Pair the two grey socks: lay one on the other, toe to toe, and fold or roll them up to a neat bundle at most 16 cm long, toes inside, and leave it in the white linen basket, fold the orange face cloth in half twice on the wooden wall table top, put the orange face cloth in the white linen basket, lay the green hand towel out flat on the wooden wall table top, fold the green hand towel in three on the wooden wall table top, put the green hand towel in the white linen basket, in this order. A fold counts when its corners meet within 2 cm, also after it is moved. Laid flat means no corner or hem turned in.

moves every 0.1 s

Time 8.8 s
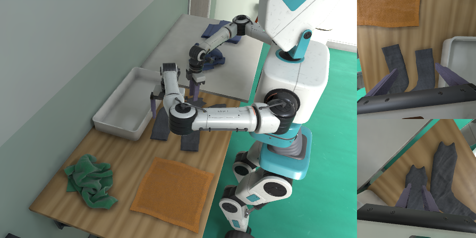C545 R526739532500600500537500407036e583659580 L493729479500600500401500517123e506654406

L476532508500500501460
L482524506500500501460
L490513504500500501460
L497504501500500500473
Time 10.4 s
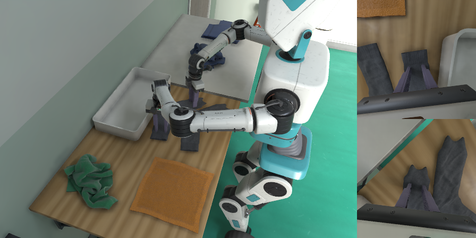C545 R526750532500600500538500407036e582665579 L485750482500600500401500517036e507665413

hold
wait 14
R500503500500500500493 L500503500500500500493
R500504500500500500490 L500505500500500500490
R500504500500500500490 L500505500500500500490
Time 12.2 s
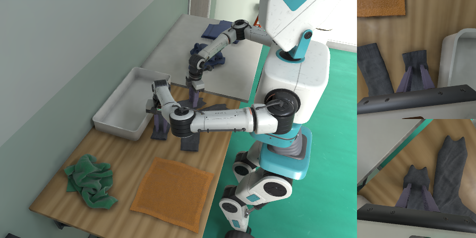C545 R526751532499600500537500407036e582665579 L485750482500600500401500517026e507665413

L500504499500500500490
R500504500500500499490 L501505499500500500490
R500504500500500499490 L500505499500500500491
R500504500500500500490 L500505499500500499492
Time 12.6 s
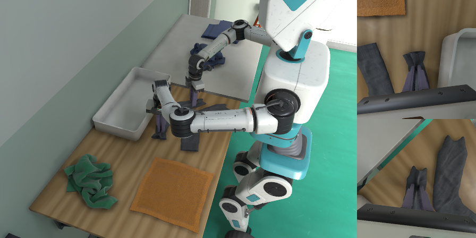C545 R526751532500600500538500407015e582665579 L485750482499600500401499517008e507665412

R500503501500500500492 L500504499
R500503501500500500493
hold
R500503500500500499495
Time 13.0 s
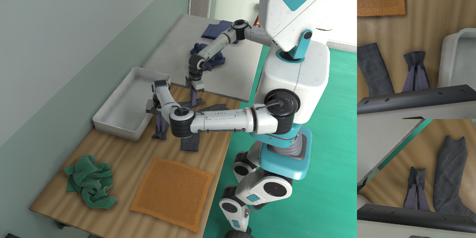C545 R526751532499600500537500407004e582665579 L485750482500600500401500517008e507665412

hold
hold
R501503500500500500500
hold
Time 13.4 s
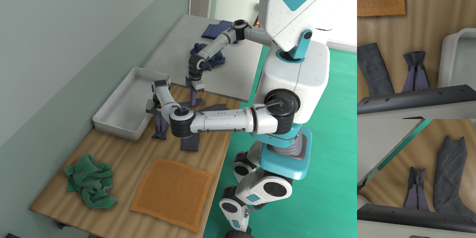C545 R526751532499600500537500407004e582665579 L485750482500600500401500517008e507665412

hold
R501492500 L501493498
R503480499 L503481497
R506469498 L506469497500500500495
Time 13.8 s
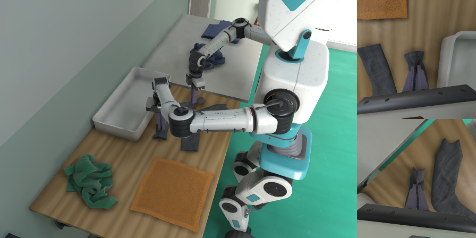C545 R527745532500600500537500407004e583663580 L486745481500600500401500517007e507663411

R511465496500499500500 L512464495
R520473491 L523473490500499500500
R529485488500498499500 L533485485499498500500
R534493485500497499500 L538493482499497500500
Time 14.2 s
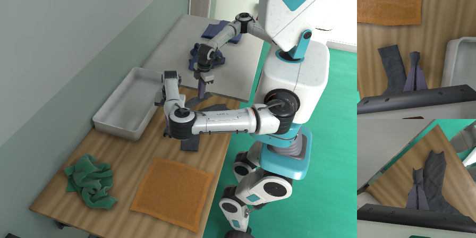C545 R537735528499600500540500408004e586658583 L497735477499600500401499515004e506657404

R536497485500497500500 L540497481500497500500
R537499485500498500500 L541499481500498499500
R535501485500498499500e505498503 L539501482500498499500
R529510488500498499500 L533510485499498499500e501501490
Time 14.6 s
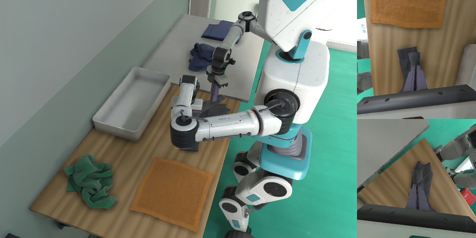C545 R552735522499600500543501410004e590657586 L515735469499600501401499511004e507657395

R521519491500498499500 L524519489499498499500
R512525495 L513524495
R504527498e499511498 L505527498
R501527499e499510498 L502528499
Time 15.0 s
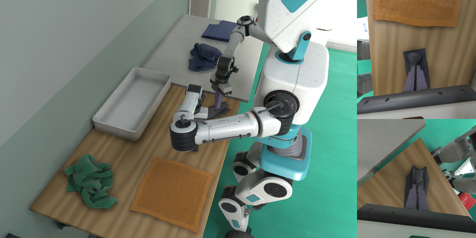C545 R557746520500600500544500410004e590663586 L520746467500600499400500510004e508661395

R501523499500500500514 L501524499500500500514
R501514500 L500514499
R500505500500500501527 L500505500501500500527
hold
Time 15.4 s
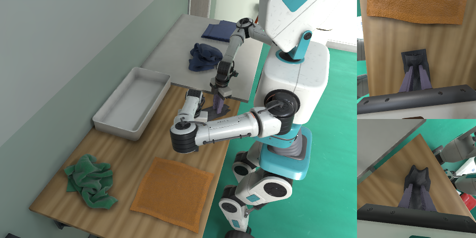C545 R557750520499600500544501410030e590665585 L520750467500600500400500510029e508663395

R501502500500500499515 L500504500500500500524
hold
R501503500
hold
R501502500 L501503499
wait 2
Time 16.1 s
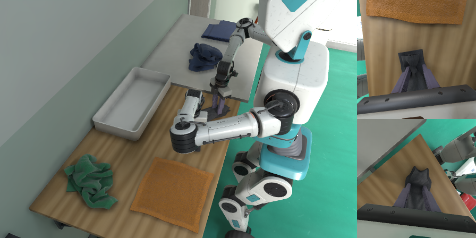C545 R557750520500600500544500410041e590665585 L520750467500600500400500510042e508664395

R501490500500500500500 L501490499
R501478500500502500503 L501479498500499500500
R501476501500512500500 L500475495500494500500
R502482501500523500505 L498480489500488500500
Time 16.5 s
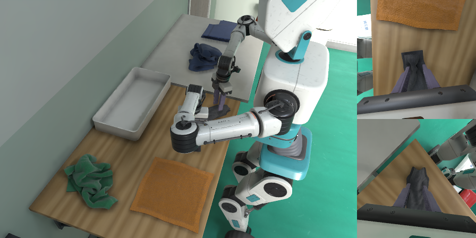C545 R558742520500600500532500405042e591662586 L520742465500600500400500503042e508660393

R502491501500529500500 L498488486500486500500
R503498501500531500508 L498494485499485500500
R503501502500532500500 L498497486499484500500
R503501502500532500503 L498497486500484500500
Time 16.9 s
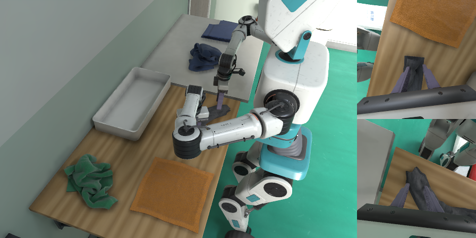C545 R559741521500600500484500401053e592663587 L519739458500600500402500480042e510659386

R504501501500531500500 L498497485500484500500
R503500501500531500503 L499497485500484500500
R502500502500532500500e503500502 L499498485500485500500
R503501502500532500503 L498498485500485500500
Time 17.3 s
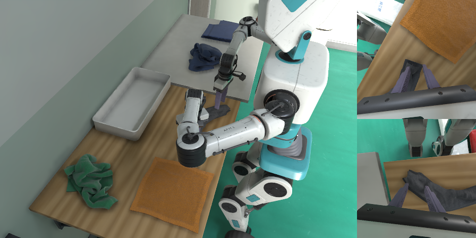C545 R560741521500600500440500420059e594664587 L519738452500600500410500457042e513659378

R503501501500531500500 L498497485499484500500
R503501501500530500500 L498497486499485500500
R503501501500525500500 L499498489500488500500
R502500501500518500500 L499499492500491500500
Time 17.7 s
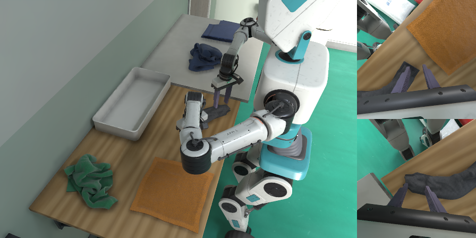C545 R562741522500600500413500451059e595666588 L518737446500600500421500439042e516658372

R501500500500510500500 L499499496
L500500499500499500500
L500500500
hold
R500502500
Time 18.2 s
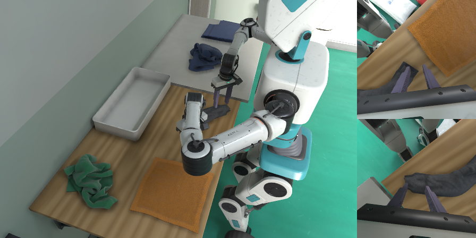C545 R562741522500600500410500456059e596667588 L518736445500600500422500437042e516658371

R500510500500499500500
R501518499500498500500
R501522498500498500500
R501521498500498500494
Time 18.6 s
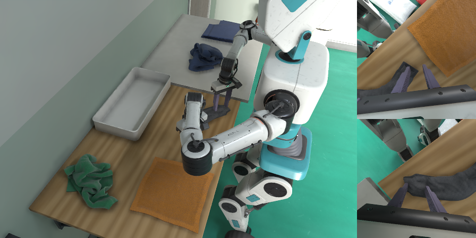C545 R562748521500600501411501454059e596670587 L518736445500600500422500437042e516658371

R499512499
R499504499500500500490
R498505498500500500490
R498505499500500499490
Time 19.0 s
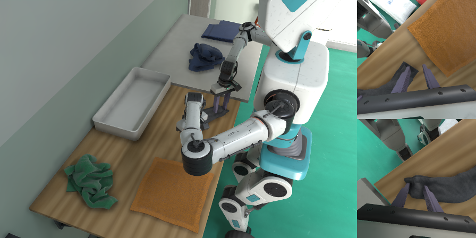C545 R561750521499600501412499453048e595671587 L518736445500600500422500437042e516658371

R498505499 L500500500
R498504499500500499493
R497505499
R498505499500500499493
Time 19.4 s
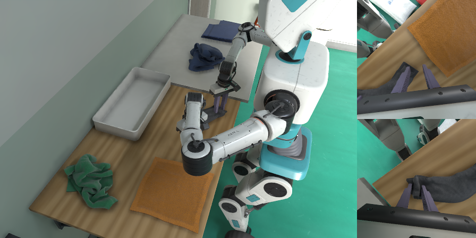C545 R560750520499600500412500453032e594671586 L518736445500600500422500437042e516658371

R497505499
R497505499500500499490
R494505497500500500490
R492505496500500499492
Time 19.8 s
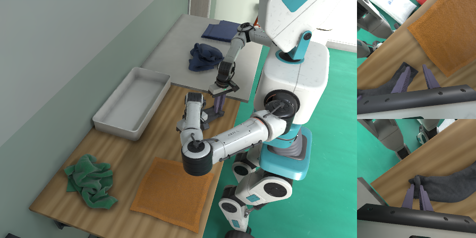C545 R558750519500600500412500453016e592672585 L518736445500600500422500437042e516658371

R493505497500500499492
R497505499500500500495
R499505500500500500495
hold
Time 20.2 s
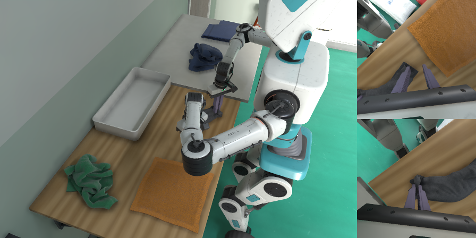C545 R557750518500600500412500453008e591672584 L518736445500600500422500437042e516658371

hold
R496494497500494500500
R491484493500488500500
R486476489500485500500
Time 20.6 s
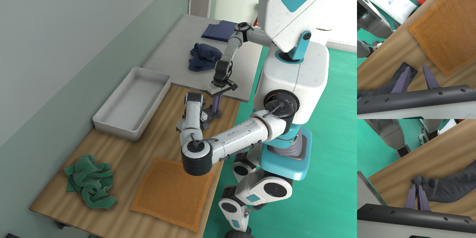C545 R554746516500600500418500443008e588670583 L518736445500600500422500437042e516658371

R484473488500484500500 L500500499500499500500
R483476486500484500500 L500500496500495500500
R484482487500486500500 L501500493500490500500
R487488490500490500500 L501500490500486500500
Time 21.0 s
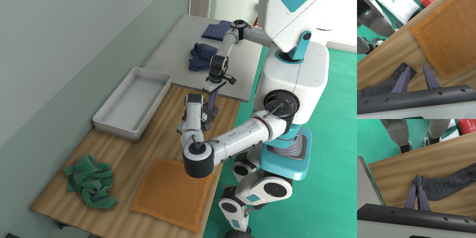C545 R547736510500600500433500426008e581665578 L518736443500600500430500429042e517658369

R492494493500494500500 L501500488500484500500
R494497495500496500500 L501500487500483500500
R495498496500496500500 L501500487500483500500
R495498496500496500500 L501501488500483500500
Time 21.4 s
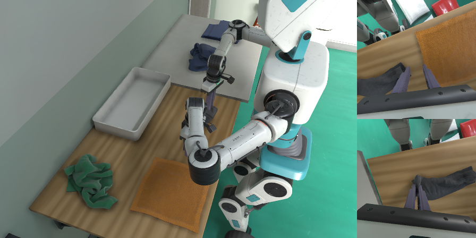C545 R544735508500600500438501422008e578663575 L519736438500600500450500413042e521658364

R495498496500496500500 L501501488500482500500
R494498496500496500500 L502500487500482500500e509497489
R494498496500496500500 L502500487500483499500e509495489
R494498495500496500500 L501500487500483499500
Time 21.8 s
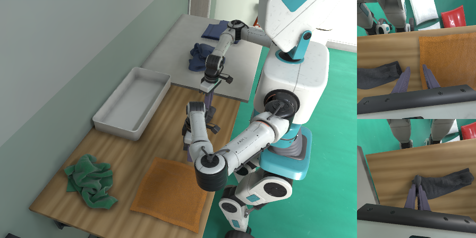C545 R542734506500600500443501418008e575663573 L520736432500600500476500403042e525657358

R492499493500494500500 L501500488499484500500
R485501488500489501500 L501500491499488500500
R479504483500485501500 L500500494500492500500
R477509482500483500500 L500501497500496500500
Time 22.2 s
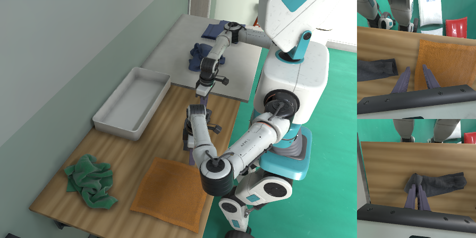C545 R535735500500600501458500409008e571663567 L520736428500600500492500400042e529657355

R478514482500482500500
R480519484499483500500 L500500500500500500500
R483522487499483500500
R487522490500484501500
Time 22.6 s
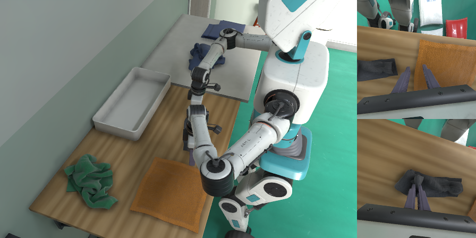C545 R527743493501600500484500401008e565666558 L520736428500600500493500400042e529657355

R490519492500487501517
R495512495500493501500
hold
hold
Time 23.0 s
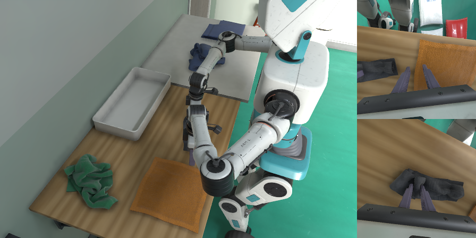C545 R525747491500600500493500400024e564669555 L520736428500600500493500400042e529657355

R500500501500500500500
hold
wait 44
R500499500
R500490500
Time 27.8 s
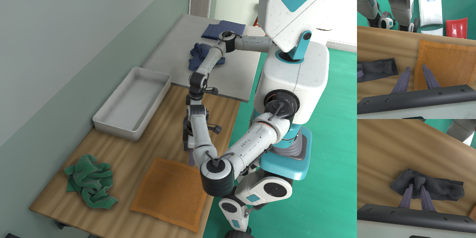C545 R525747491500600500493500400025e564669555 L520736428500600500493500400042e529657355

R500480502500500500506 L500500501
R500474509 L501501506
R502474519500500500519 L501502511500500500503
R503480533 L501502518
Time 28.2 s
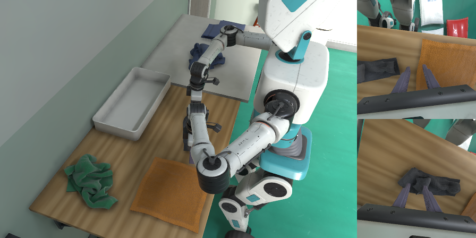C545 R525736498499600500493500400044e565663559 L520737432500600500493500400044e527658357

R504489543500500499513 L503503525500500500506
R504493548 L503503527
R505494548500500500513 L502503527
R505494547 L502503527
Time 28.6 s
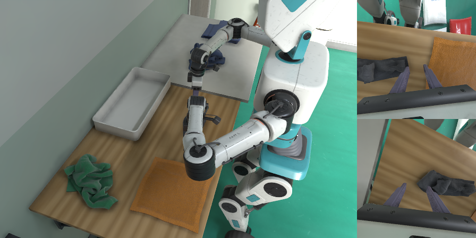C545 R527732518499600500493500400070e575660573 L521738444500600500493500400048e518660368

R504494547500500500513 L503503527500500500504
R504494547 L503504526
R504494545501500499507 L502504524e489501526
R504495536 L502502520
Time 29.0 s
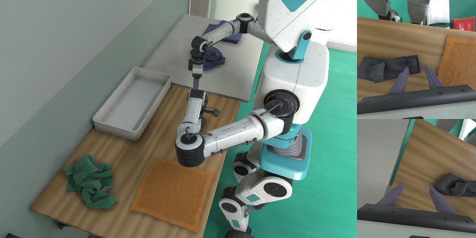C545 R528730539500600500493500400090e587658583 L522740455500600499492499400052e512661380

R502496526 L501501515
R501498514 L501501508
hold
R500500500
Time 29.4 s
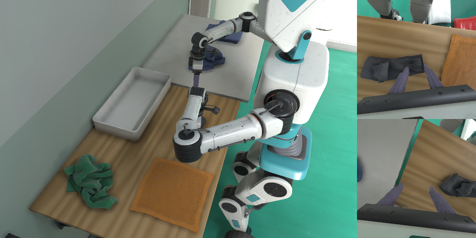C545 R529729544500600500493500400090e591658586 L522740458500600499492499400052e510662385

hold
hold
hold
L500507501
L500514502
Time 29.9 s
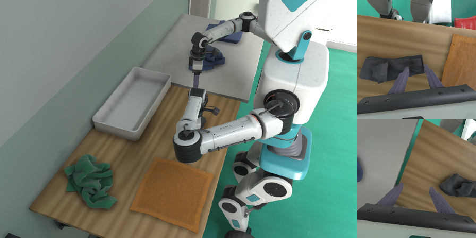C545 R529729544500600500493500400090e590658586 L522742458501600499493500400052e510662385

L500517503
L501518503
L501518503
L500515503
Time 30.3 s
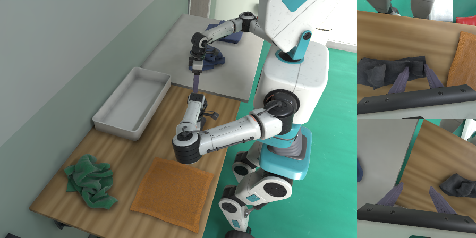C545 R529729544500600500493500400090e590658586 L522750460500600500492500400052e510666387

L500509501
L500506499500500500503
hold
hold
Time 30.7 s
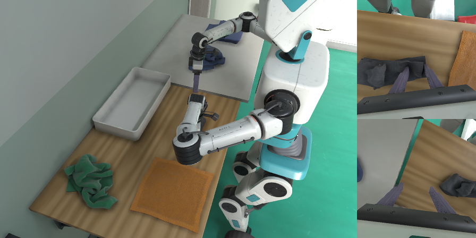C545 R529729544500600500493500400090e590658586 L522750460500600501492501400052e511667386

hold
hold
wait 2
L500506501498500500493
L500507502498500500485
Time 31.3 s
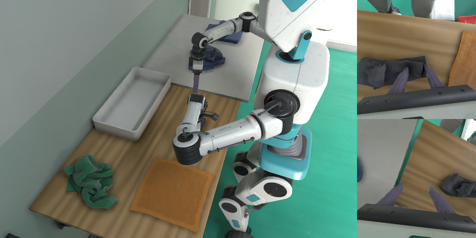C545 R529729544500600500493500400090e590658586 L522750460500600501492501400054e511667387

L501506503
L501506503499500500478
L501506504
L501507501498499500490
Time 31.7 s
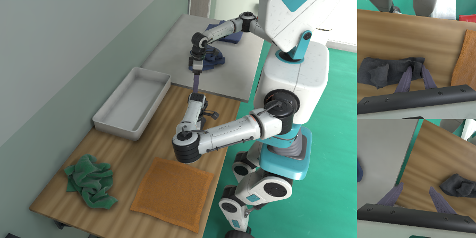C545 R529729544500600500493500400090e590658586 L523750462500600502492502400032e510667388

L501506501
L501506501498500499490
L501506505498500499490
L501507507498500500491
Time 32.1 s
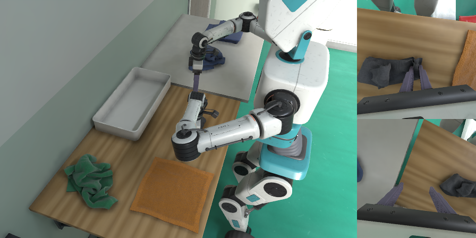C545 R529729544500600500493500400090e590658586 L523750464500600501493501400017e510668391

L501507506499500500491
L501506501499500499495
L501506500499500499495
hold
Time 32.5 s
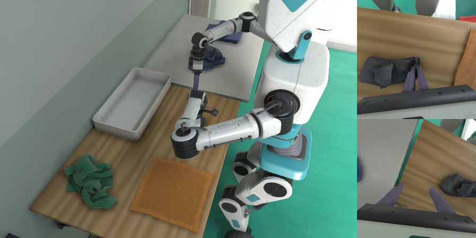C545 R529729544500600500493500400090e590658586 L523750465500600500493500400008e509668393

L500506500500500500500
hold
hold
L501497503
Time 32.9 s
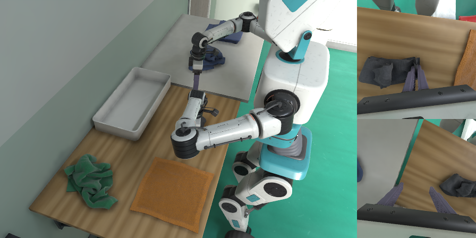C545 R529729544500600500493500400090e590658586 L523750466500600500493500400008e509668393

L502484508e497491509
L502471517e495484517
L503463524
R501500501500502500500 L503465530
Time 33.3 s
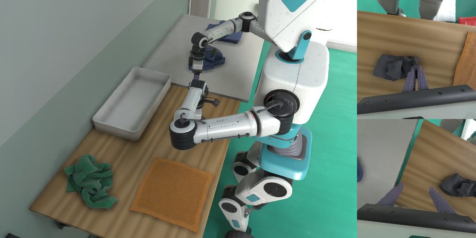C545 R529729544500600500493500400090e590658586 L524739472500600500493500400007e507662400

R503501503500505500503 L504472533
R507500506500510500500 L503483525
R510500509500516500506 L502494514
R511500510500518500500 L501499507
